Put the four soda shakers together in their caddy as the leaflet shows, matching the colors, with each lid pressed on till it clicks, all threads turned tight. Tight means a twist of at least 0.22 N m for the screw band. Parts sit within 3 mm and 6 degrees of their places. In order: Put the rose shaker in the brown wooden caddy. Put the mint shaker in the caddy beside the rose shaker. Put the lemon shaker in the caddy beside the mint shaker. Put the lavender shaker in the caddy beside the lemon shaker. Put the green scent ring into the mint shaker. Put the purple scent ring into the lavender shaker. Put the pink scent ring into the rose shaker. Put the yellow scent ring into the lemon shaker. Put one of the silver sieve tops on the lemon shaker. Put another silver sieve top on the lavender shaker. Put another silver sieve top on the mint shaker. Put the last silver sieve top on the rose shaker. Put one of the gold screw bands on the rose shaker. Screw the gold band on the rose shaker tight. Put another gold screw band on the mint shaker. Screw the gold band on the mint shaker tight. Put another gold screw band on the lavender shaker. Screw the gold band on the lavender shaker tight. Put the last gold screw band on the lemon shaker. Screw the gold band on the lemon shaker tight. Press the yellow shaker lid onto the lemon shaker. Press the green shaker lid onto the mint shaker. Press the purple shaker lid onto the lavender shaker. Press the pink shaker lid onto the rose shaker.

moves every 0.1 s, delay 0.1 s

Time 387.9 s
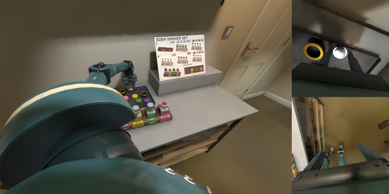C540 R632558256500600500559500419110e612515184 L469623422500600500592500540050e450552352 E554540

L500499500500499500472
hold
L500500500
hold
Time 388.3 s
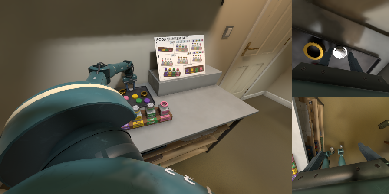C540 R632559256500600500559500419110e612515184 L469623422500600500591500541047e449551352 E554540

hold
hold
hold
hold
L500498500500501500490
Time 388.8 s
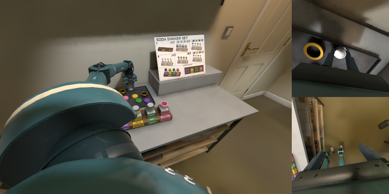C540 R632559256500600500559500419110e612515184 L469623422500600500591500541034e449551352 E554540

L501489499
L503479495500500500500
L513472483500498500500
L525470469499496500500
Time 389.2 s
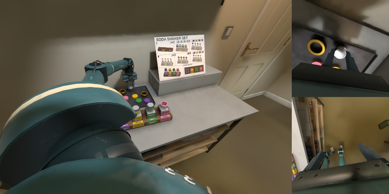C540 R632559256500600500559500419110e612515184 L472615419500600501591500541034e444547350 E554540

L534473458499490499500
L538478452499483499500
L540481450499480500500
L540482451498480500500
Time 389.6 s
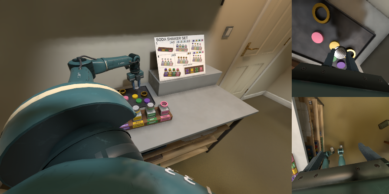C540 R632558256500600500559500419110e612515184 L488604399500600501580499560034e435542346 E554540

L540482450498480500500
L540482450499481499500
L541482451499481499500
L541481451499480500500
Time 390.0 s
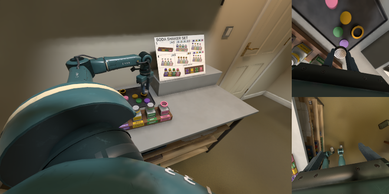C540 R632558256500600500559500419110e612515184 L505596377500600501559499581034e436543347 E554540

L540484452499482500500
L537488455499486500500e526504511
L526499468499492500500
L516508480
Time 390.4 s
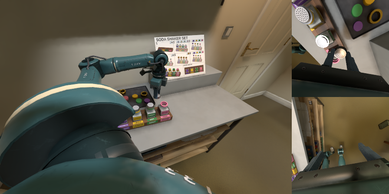C540 R632559256500600500559500419110e612515184 L520592359500600501541499591034e446545351 E554540

L507509491
hold
hold
hold
L508500497
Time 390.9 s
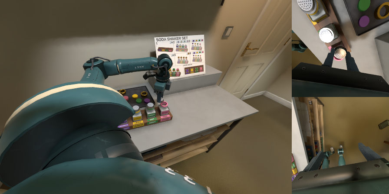C540 R632559256500600500559500419110e612515184 L522594357500600500541500591034e447546352 E554540

L515501493
L515501493501500501500
L511501495
L505504498
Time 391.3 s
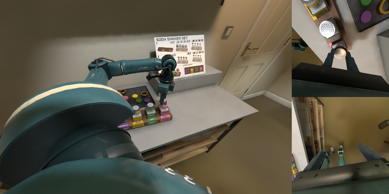C540 R632559256500600500559500419110e612515184 L527594354500600501541499591034e453547353 E554540

L501507499
L500508500
L500506500
L500504500
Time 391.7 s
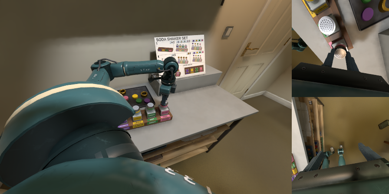C540 R632559256500600500559500419110e612515184 L528597354500600501541499591034e454548353 E554540

hold
hold
hold
L500500500500500500513
hold
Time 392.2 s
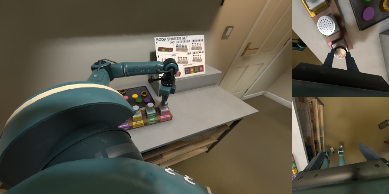C540 R632559256500600500559500419110e612515184 L528598354500600501541499591034e454548353 E554540

hold
hold
hold
hold
L498490501500490500500
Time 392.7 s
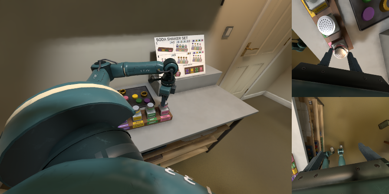C540 R632559256500600500559500419110e612515184 L528598354500600501541499591047e454548353 E554540

L494482503500479500521
L483482511500475500500
L471486520499475500500
L464495527499475499500
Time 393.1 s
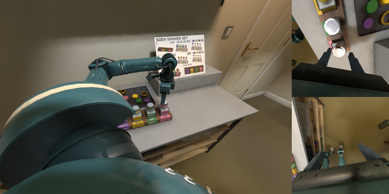C540 R632559256500600500559500419110e612515184 L522591357499600501511499599063e447545352 E554540

L463504531500475500500
L466510535500475500500
L470514538500475500500
L475519540500476500500
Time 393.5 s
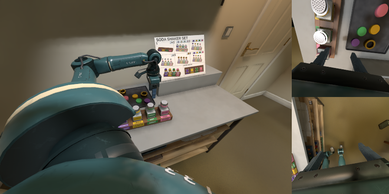C540 R632559256500600500559500419110e612515184 L507593372500600500473500596068e436542347 E554540

L481522541500476500500
L487524542500475500500
L491524543500475500500
L494526543500476500500
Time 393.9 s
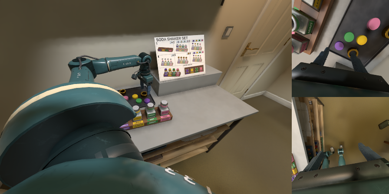C540 R632559256500600500559500419110e612515184 L499603390500600499438501579068e439545348 E554540

L497528539501477501500
L499527526501479501500
L501523512501484500500e510505503
L501513504501492500500
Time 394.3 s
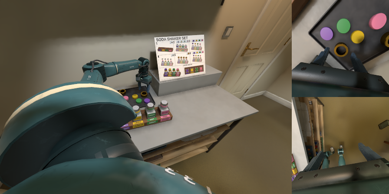C540 R632559256500600500559500419110e612515184 L497615404500600499416500554068e447549351 E554540

L501504501
hold
L501500500
L501501500
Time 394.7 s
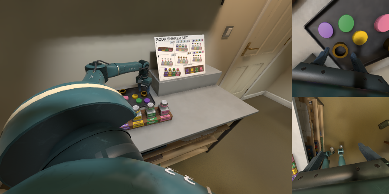C540 R632558256500600500559500419110e612515184 L498617405500600500414500550068e447549351 E554540

L501508501
L500515501
L500517500500500499500
L500514500
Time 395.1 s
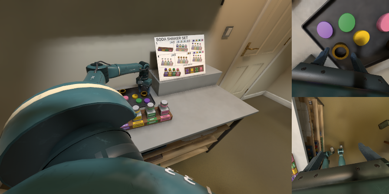C540 R632558256500600500559500419110e612515184 L498621405500600500414500550068e448551351 E554540

L500507500
L500502500
hold
hold
L500500500500500500472
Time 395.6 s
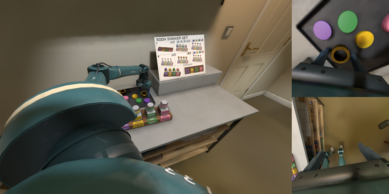C540 R632558256500600500559500419110e612515184 L498624405501600500414501550068e449551351 E554540

hold
hold
hold
L500498500500500500490
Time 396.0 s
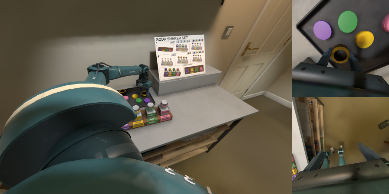C540 R632558256500600500559500419110e612515184 L498624405500600500414501550053e448551351 E554540

L500490500500500500490
L500480499500498500490
L501468494500492500500
L502461487500485500500
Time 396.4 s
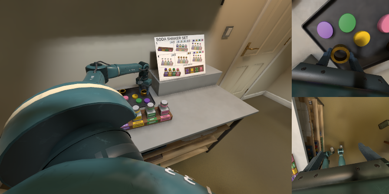C540 R632558256500600500559500419110e612515184 L498615404501600500411500546053e446549351 E554540

L502464474499478501500
L504471462499473501500
L507475456499472500500
L510477455499471500500
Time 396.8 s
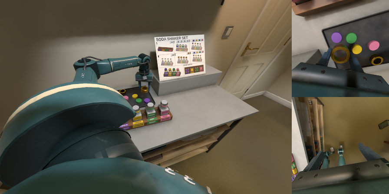C540 R632558256500600500559500419110e612515184 L500601389500600501400500509053e437543348 E554540

L515477456498471500500
L519478458498471500500
L524482459499471500500
L530486460499471500500
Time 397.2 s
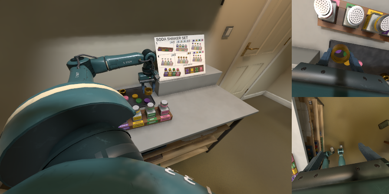C540 R632558256500600500559500419110e612515184 L508592371500600501406501465053e437542347 E554540

L535490463499471501500
L539494468499471501500e533507513
L543498472499470500500e541507513
L542502476500471500500e542507511
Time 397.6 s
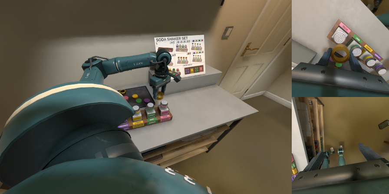C540 R632559256500600500559500419110e612515184 L525590356500600500431500428053e451546353 E554540

L534506482500473500500e534508507
L523508489500476500500
L512506494500485499500
hold
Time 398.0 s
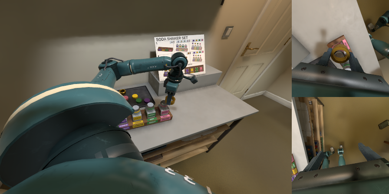C540 R632558256500600500559500419110e612515184 L536591350500600501459500409053e462548355 E554540

hold
hold
L494501503502500505500
L488503506504500510500
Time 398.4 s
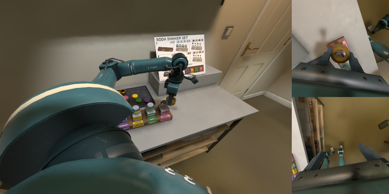C540 R632558256500600500559500419110e612515184 L535592351497600502459500409053e463548355 E554540

L488504506505500512500
L490504505505500511500
L492504504506500511500
L495504503505501511500
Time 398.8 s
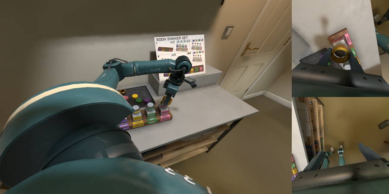C540 R632558256500600500559500419110e612515184 L530594353480598510459501409053e467549355 E554540

L497506502503500507500e507495501
L498507501501500502500e501495500
L496504502e495498500
L495502502
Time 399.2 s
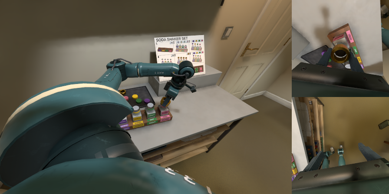C540 R632559256500600500559500419110e613515184 L529597354474596512459501409053e469548355 E554540

L497502501499500498500
L498504500498500496500
L499505500496500491500
L499506501494500486500
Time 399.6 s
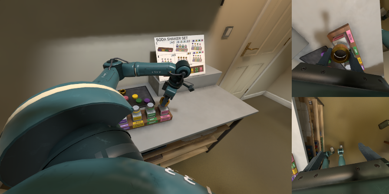C540 R632559256500600501559500419110e612515184 L528597354482598509459501409053e464548355 E554540

L499504501493500484500
L499502500493500484500
L499502500493500484500
L500502501494500486500
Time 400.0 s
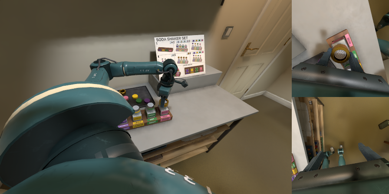C540 R632559256500600500559500419110e612515184 L527599354506600498459501409053e449546352 E554540

L502502500496500492500
L504501499
L503501499501500501500
L502502499502500504500
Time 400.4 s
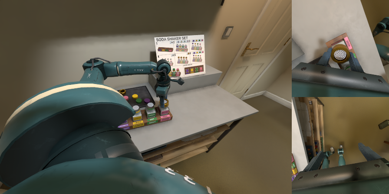C540 R632559256500600500559500419110e612515184 L528600354512599495459501409053e447546352 E554540

L501502499503500507500
L501502500504500508500
L500502500503500506500
L498501501502500504500
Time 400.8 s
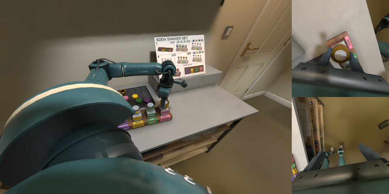C540 R632559256500600500559500419110e612515184 L528601354502600500459501409053e453548353 E554540

L499500501501500502500
L499500501
hold
hold
L499500500501523501500
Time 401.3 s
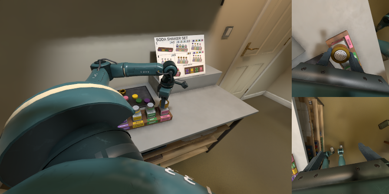C540 R632559256500600500559500419110e612515184 L528601354501600500459501409053e453548353 E554540

L499500500501547501500
L500500500500555501500
L500500501500555500500
L500500500500555500500
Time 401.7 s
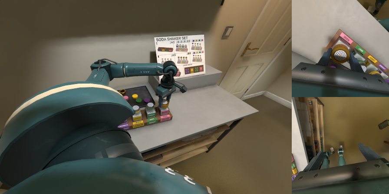C540 R632559256500600500559500419110e612515184 L528601354500600500411500454053e453548353 E554540

L500500500500555500500
L500500500500555500500
L500500500500555500500
L500500500500555499500
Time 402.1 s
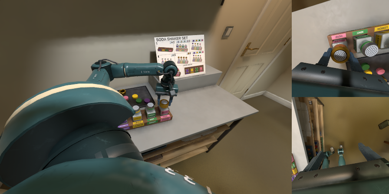C540 R632559256500600500559500419110e612515184 L528601354499600499407500536053e454548353 E554540

L500500500500555499500e499498500
L500500500500555500500
L500500500500556500500
L500500500500555500500
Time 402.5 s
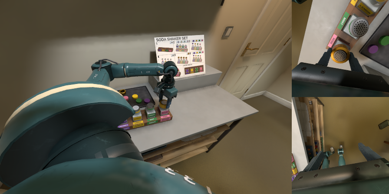C540 R632559256500600500559500419110e612515184 L528601354498600499465500594053e454548353 E554540

L499500500499555500500
L499500500499555500500e500498500
L500500500499555500500
L500500500499556500500
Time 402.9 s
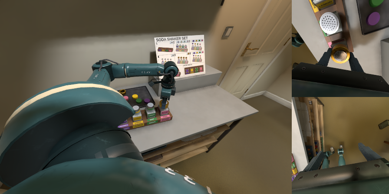C540 R632559256500600500559500419110e612515184 L528602354498600499547502588053e454548353 E554540

L500500501500556500500
L499501501499555500500
L499501501499555500500
L499501500500555500500e501495501
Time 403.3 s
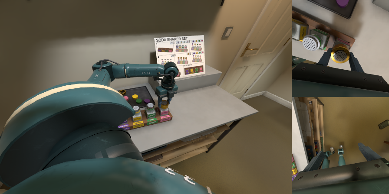C540 R632559256500600500559500419110e612515184 L528602354498600500597502523053e454549353 E554540

L500501500500555501500
L500501501499555501500
L499501501499555501500
L499501501500555500500
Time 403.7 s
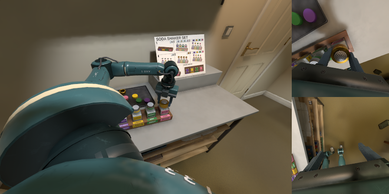C540 R632558256500600500559500419110e612515184 L528601354498600501582502442053e454546354 E554540

L499501501500552501500
L500501501500532501500
L500501501500510501500
hold
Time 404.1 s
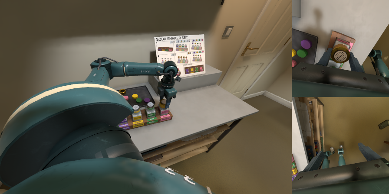C540 R632558256500600500559500419110e612515184 L528601354499600501535501406053e454546354 E554540

L499500501501500501500
hold
L499501501500500501511
hold
